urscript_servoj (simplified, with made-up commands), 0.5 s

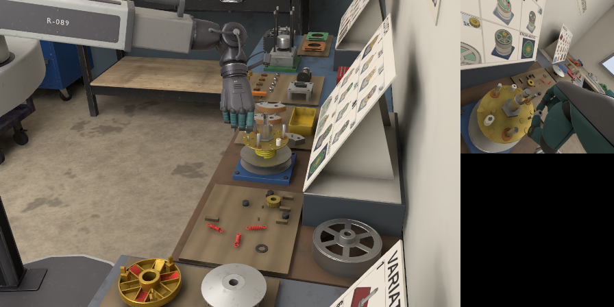R joints -12 77 114 -38 -82 104, 645 8 106, 2 0 -100, 10 -100 1, 0, tips 18 36 104, 19 58 104, 7 33 70, -8 29 65, -17 31 57. Torso joints 702. Base. Camera 625 -1052 660, -2 87 -50, 100 0 -4
servoj([-0.2040, 1.3382, 0.114, -0.6559, -1.4347, 1.8087])
rq_move(255)
set_thumb([0.018, 0.036, 0.104])
set_index([0.019, 0.058, 0.104])
set_middle([0.007, 0.033, 0.070])
set_ring([-0.008, 0.029, 0.065])
set_little([-0.017, 0.031, 0.057])
set_torso([0.702])
set_base([0.000, 0.000, 0.0000])

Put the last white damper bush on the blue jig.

servoj([-0.2047, 1.3315, 0.119, -0.6461, -1.4411, 1.8236])
set_thumb([0.018, 0.040, 0.101])
set_index([0.020, 0.052, 0.101])
set_middle([0.007, 0.032, 0.070])
set_ring([-0.008, 0.029, 0.064])
set_little([-0.016, 0.031, 0.057])
